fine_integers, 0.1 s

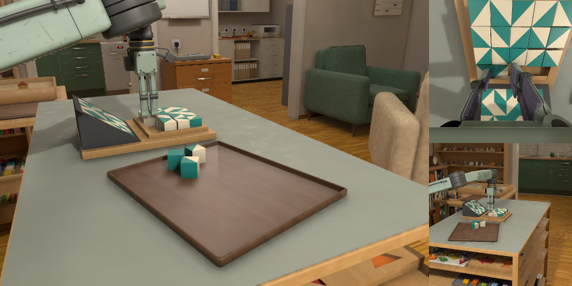R 670 347 71, 0 0 -100, 0 -100 0, 39. Base. Camera 472 -538 272, 38 86 -33, 91 -41 -2
66993,34670,7071,-31399,41,3,3916,0,0,0

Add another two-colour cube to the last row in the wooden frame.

67013,34665,7111,-31383,47,-22,4636,-14,-9,0
